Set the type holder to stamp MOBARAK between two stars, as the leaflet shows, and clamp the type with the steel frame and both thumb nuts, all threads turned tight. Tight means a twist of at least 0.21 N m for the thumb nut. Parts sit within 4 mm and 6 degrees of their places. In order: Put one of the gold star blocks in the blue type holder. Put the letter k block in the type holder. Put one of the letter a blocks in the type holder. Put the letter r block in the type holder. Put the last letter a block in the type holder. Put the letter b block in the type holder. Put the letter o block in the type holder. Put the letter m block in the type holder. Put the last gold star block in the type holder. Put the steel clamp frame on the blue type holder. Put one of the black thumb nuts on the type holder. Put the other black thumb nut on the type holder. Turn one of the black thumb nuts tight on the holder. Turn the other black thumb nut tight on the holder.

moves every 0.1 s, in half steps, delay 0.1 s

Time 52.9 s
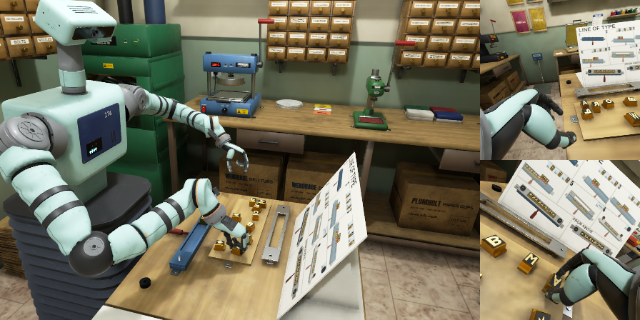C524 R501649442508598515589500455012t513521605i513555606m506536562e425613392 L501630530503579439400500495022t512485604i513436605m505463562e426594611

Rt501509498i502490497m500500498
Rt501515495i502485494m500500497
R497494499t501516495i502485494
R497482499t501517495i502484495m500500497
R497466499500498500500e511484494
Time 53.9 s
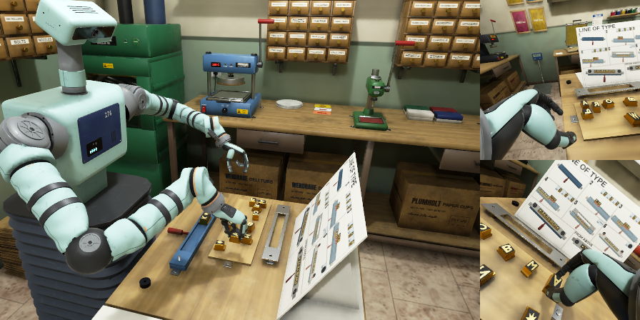C524 R499639444504599516597500476010t513523604i513554605m506536556e426608387 L501630530503579439400500495022t512485604i513436605m505463562e426594611

R476494522502424499500
R476496522502422499500
R478496523503420501500i503484494m500501499
R477496524501420502500
R477496524500422500500
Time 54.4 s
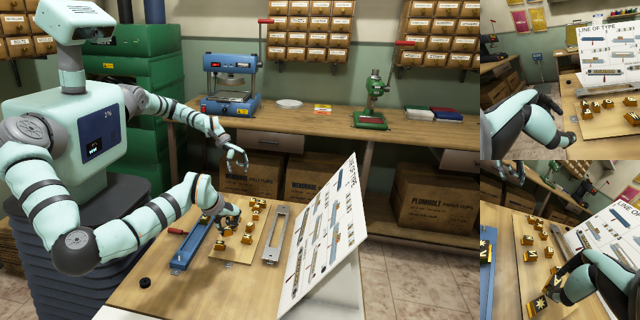C524 R493639450492599515589501547010t513523604i513554605m506537553e424602380 L501630530503579439400500495022t512485604i513436605m505463562e426594611

R477496524502422499500
R478496526503420501500e528498530
R476498527501420502500
R476498527501422502500
R475496525500422500500
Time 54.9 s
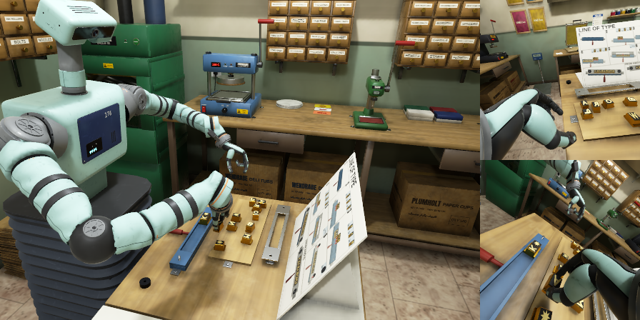C524 R487639457484599505534500594010t513523604i513553605m506537553e431599385 L501630530503579439400500495022t512485604i513436605m505463562e426594611

R475496525500420500500
R473496526500420500500
R474496528500422500500
R473498526498422501500
R473496526498420501500
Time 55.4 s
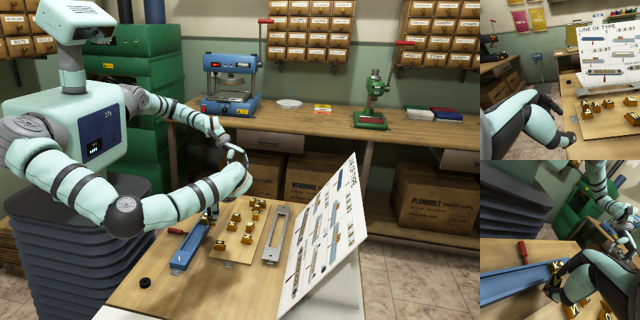C524 R480639464485599493461500592010t513523604i513553605m506537553e441596400 L501630530503579439400500495022t512485604i513436605m505463562e426594611

R473496526500420500500
R473496526500422500500
R474496523497428499500
R477498520497436499500
R483506514500454500500
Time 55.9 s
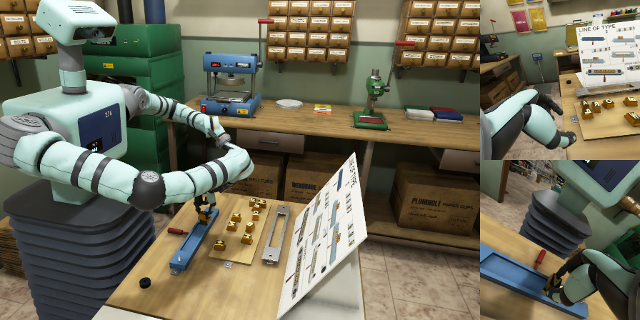C524 R474639471493598484410501544010t513523604i513553605m506537553e448590418 L501630530503579439400500495022t512485604i513436605m505463562e426595611

R489512506500474500500
R494508501500488500500
hold
hold
hold
R496498497500502500500
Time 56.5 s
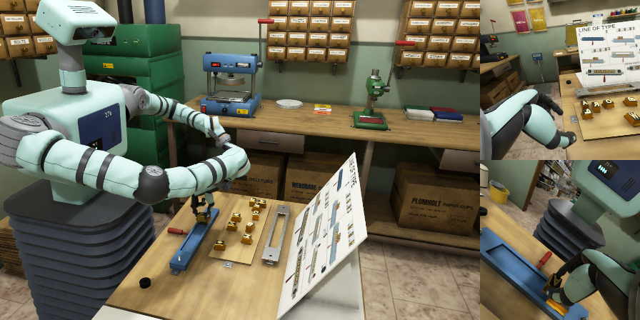C524 R473641472496598483404500526010t513523604i513553605m506537553e449590424 L501630530503579439400500495022t512485604i513436605m505463562e426595611

R496502497501504502500
R496508497
R496512497500502500500
R497514499
R497514499
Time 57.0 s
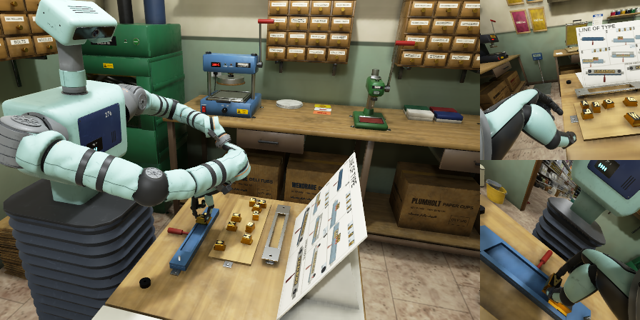C524 R473643472494598484404499529010t513523604i513553605m506537553e448591424 L501630530503579439400500495022t512485604i513436605m505463562e426595611

R497512499
R497508499t503516496
R497506499
R498504501
hold
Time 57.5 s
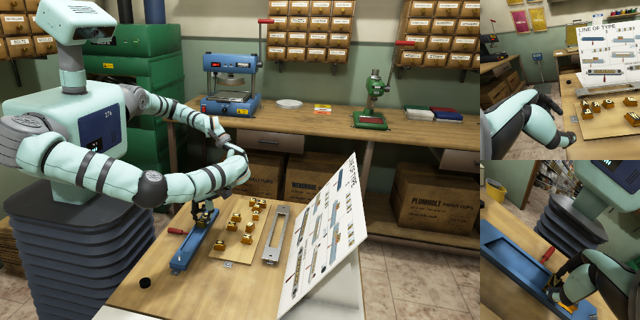C524 R473647472494598484404499529011t514522604i513553605m506537553e447594426 L501630530503579439400500495022t512485604i513436605m505463562e426595611

R498498501
hold
R497500499
hold
hold
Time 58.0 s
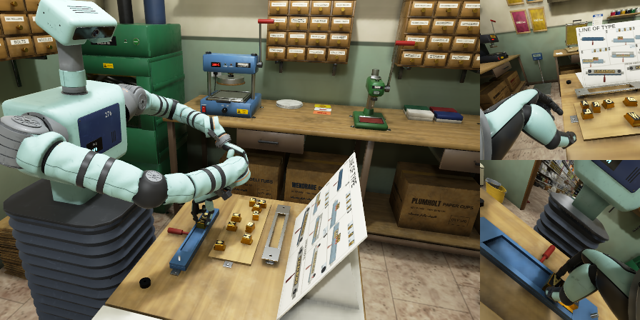C524 R473648473494598483404499529010t514522604i513553605m506537553e447594427 L501630530503579439400500495022t512485604i513436605m505463562e426595611

Rt500512496i501488496 L505500488499504498500t500497500i500502500
R497496499t500504499i500496499 L515504478499510498500i500503500
Rt500499500i500501500 L529508461500518500500t501492499i501508499m500500498
Rt500499500 L540512448498526501500t500499500i500501500m500501500
R499494498t501499500i501502500 L553518435498532501500t501493499i501506499m500500499
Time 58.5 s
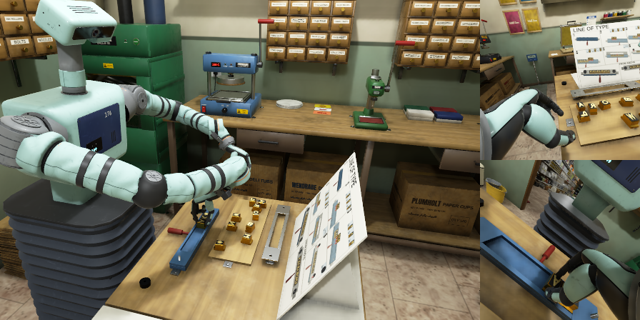C524 R473648473495598483404500529012t514521605i513554605m506537553e447594427 L505632525498579439400500503017t513481604i513440605m505463562e432596608

R497490499t500498500i500502500 L560522426500536500500t500503501i500498501m500500501
R496478497t500495500i500506500m500500502 L556518431499534498500
R497466495500502500500t499494500i500507500m500499505 L544516442499528498500
R496460489498514501500t499496500i500506500 L526516463499518498500
R495460478496530502500m499500505 L511516483499508498500
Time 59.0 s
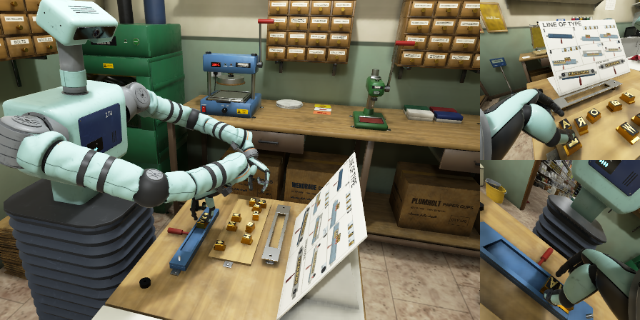C524 R473644472495598484404500529020t514516605i513560605m506537555e448592425 L519639508479578441406500533017t513482605i513440606m505463562e452601592

R494470464495550503500t499500500m499500505 L502510492
R494482451492566507500
R496490443493574508500m500500503
R497492440493576508500e464518413
R495492441494576510500
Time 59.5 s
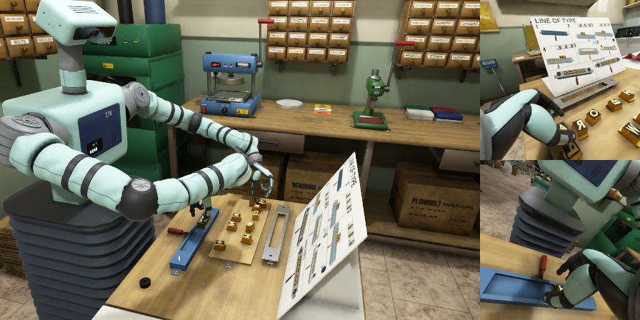C524 R472637462483597483430500572023t513515605i513564605m505536562e445591405 L521641505477578441407500536018t513482605i513440606m505463562e454603589

R494494442495576512500
R494494442497576511500
R495492441499576510500
R494492439501576511500
R493492438502576512500
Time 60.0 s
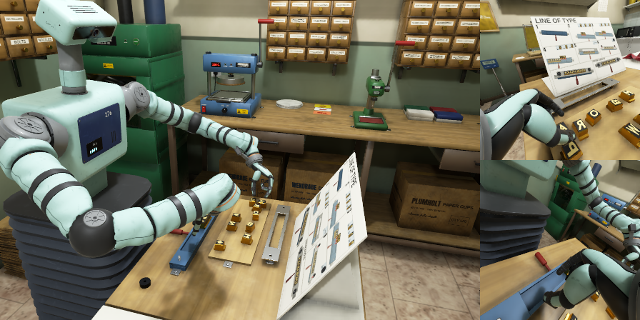C524 R471636447466594499496500600023t513515605i513564605m505537562e430594381 L521641505478578441407500536018t513482605i513440606m505463562e454603589

R492492439504576511500
R493492440506578511500
R493492440507576510500
R490494439508576507500
R489494442508576507500 L498498501
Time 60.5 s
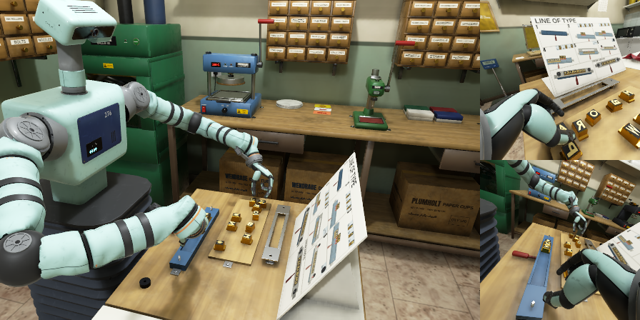C524 R469634431467590529565500576023t513515605i513564605m505537562e407592363 L521641505478578441407500536018t513482605i513440606m505463562e454603589

R489492442510576506500
R489492442511576503500
R487494443511576503500
R488492445513578502500e431474485
R487492448512576500500e434498495
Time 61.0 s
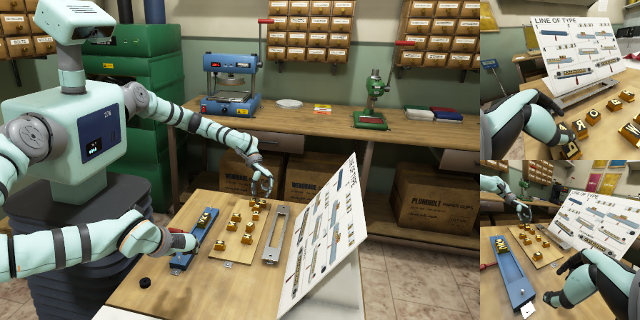C524 R468633415493585553599500513023t513515605i513564605m505537562e384583353 L521641505478578441407500536018t513482605i513440606m505463562e454603589

R488494452510572497500e436524503
R491494455509566495500e444540510
R494494464507552496500
R496496475504536498500
R498498488502518499500
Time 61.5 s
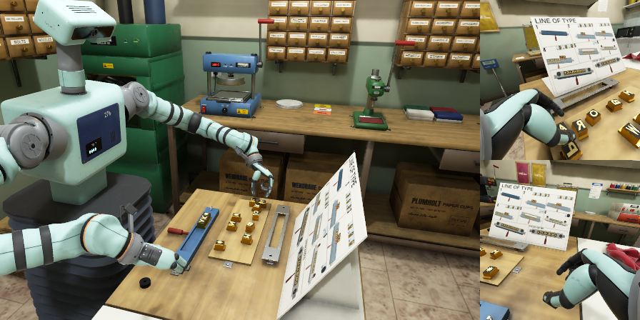C524 R466631403529579554588500453023t513515605i513564605m505537562e368587354 L521641505478578441407500536018t513482605i513440606m505463562e454603589

R498498496499506498500
hold
hold
hold
hold
R499498503
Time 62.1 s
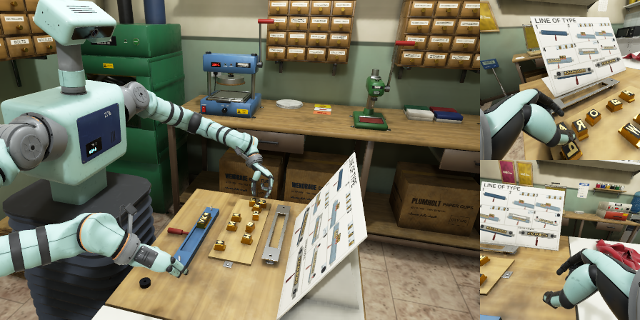C524 R466631401534579552584500446023t513515605i513564605m505537562e366590355 L521641505478578442407500536018t513482605i513440606m505463562e454603589

L499496503
hold
hold
hold
L493502490
L489506479
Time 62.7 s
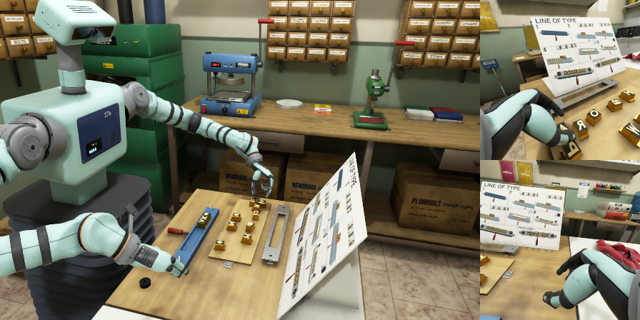C524 R466631401534579552584500446023t513515605i513564605m505537562e367590355 L521641505478578442407500536018t513482605i513440606m505463562e454603589

L486508471
L487512468
L491516480
L493518492499500503500
L497518499
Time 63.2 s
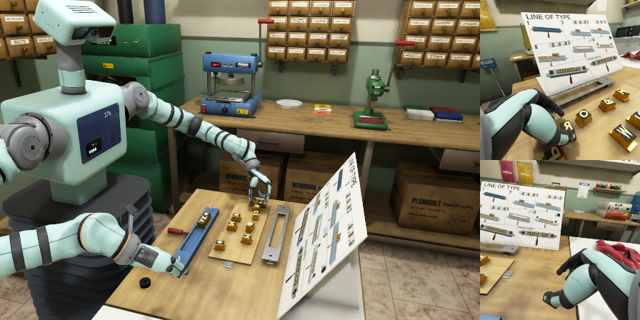C524 R466631401534579552584500446023t513515605i513564605m505537562e367590355 L518645499478578442407500536018t513482605i513440606m505463562e454606585

L498516501
L498510501
hold
hold
hold
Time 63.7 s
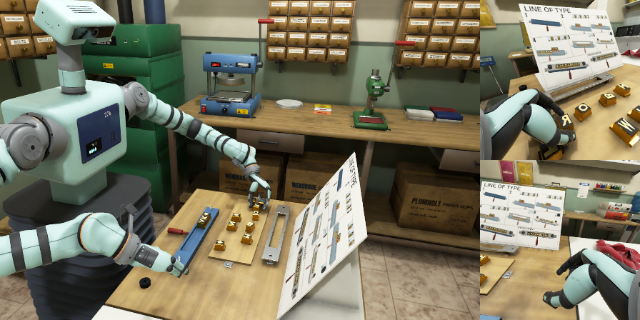C524 R466631401534579552584500446023t513515605i513564605m505537562e367590355 L518649498477578441407499536018t513482605i513440606m505463562e454608584

Lt500493500i500506500
hold
Lt500493500i500506500
Lt500498499
Lt500493498i500508498
Lt501486496i502514496m500500497
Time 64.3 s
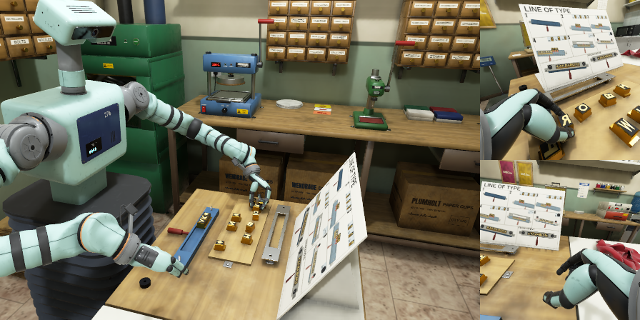C524 R466631401534579552584500446023t513515605i513564605m505537562e367590355 L518649498477578441407499536011t513478605i513444606m505463562e454608584

Lt502482495i503518494
Li503517494
L498488501t502482495i502518494m500500497
L498476501t502482494
L496464500i502517494m500500497
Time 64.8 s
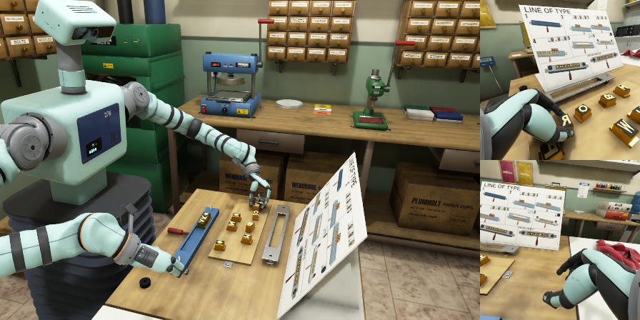C524 R466631401534579552584500446023t513515605i513564605m505537562e367590355 L518648498477578441407499536010t513477605i513446606m506463558e454608584

L492454498
L480456488m500500498
L458470473499498498500
L435484460500496500500m500500498e486522499
L417492447500496500500
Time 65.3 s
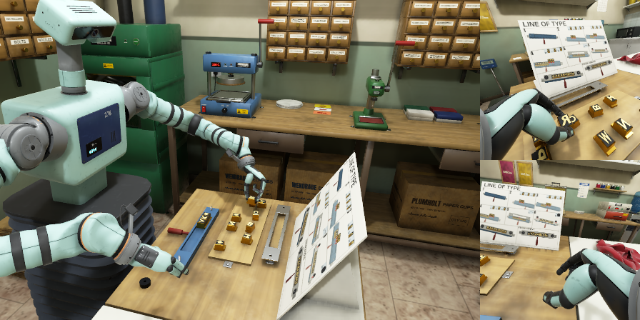C524 R466631401534579552584500446023t513515605i513564605m505537562e367590355 L511639494478578441406500535009t513476605i513445606m506463555e454604587

L405496438500494500500
L400496434500494500500m500499498
L399498436500494500500
L403498439498494501500
L415496444498494501500
